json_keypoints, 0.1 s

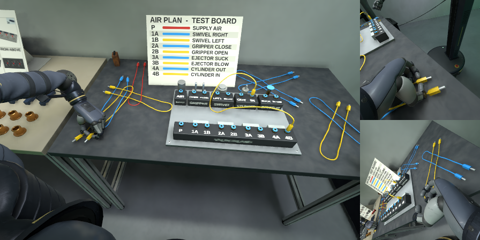R 580 -364 103, -14 98 -13, 92 8 -39, 13, tips 17 27 107, 18 67 107, 6 43 75, -10 40 66, -21 39 59. L 324 502 -16, -37 -3 -93, -9 100 0, 5, tips 18 -32 106, 19 -59 108, 6 -43 74, -10 -40 66, -22 -39 60. Base. Head 26 49. Camera 120 34 528, 59 29 -75, 44 -90 0
{"right": {"points": [597.5, -481.3, 118.2, 565.3, -364.9, 109.4, 595.4, -362.2, 96.5], "thumb": [17.1, 27.2, 106.8], "index": [17.6, 66.7, 107.4], "middle": [6.4, 43.5, 74.6], "ring": [-10.0, 40.0, 65.6], "little": [-21.3, 39.1, 59.3]}, "left": {"points": [368.1, 505.9, 95.5, 322.6, 514.2, -15.9, 324.9, 489.8, -16.0], "thumb": [17.9, -31.7, 106.3], "index": [18.6, -59.1, 107.9], "middle": [6.3, -43.3, 74.0], "ring": [-9.6, -39.9, 66.0], "little": [-21.6, -38.7, 59.8]}, "base": [0.0, 0.0, 0.000], "head": [0.452, 0.852]}

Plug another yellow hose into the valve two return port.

{"right": {"points": [597.9, -481.3, 118.1, 565.7, -364.8, 109.3, 595.7, -362.1, 96.3], "thumb": [17.1, 27.0, 106.9], "middle": [6.4, 43.5, 74.7], "ring": [-10.0, 40.1, 65.9], "little": [-20.6, 39.4, 60.0]}, "left": {"points": [367.2, 505.6, 95.4, 322.0, 511.5, -16.1, 323.9, 491.6, -16.1], "thumb": [16.9, -34.7, 106.3], "index": [18.6, -54.1, 107.9], "middle": [6.3, -43.4, 74.2], "ring": [-9.6, -39.8, 65.9], "little": [-21.5, -38.7, 59.8]}}
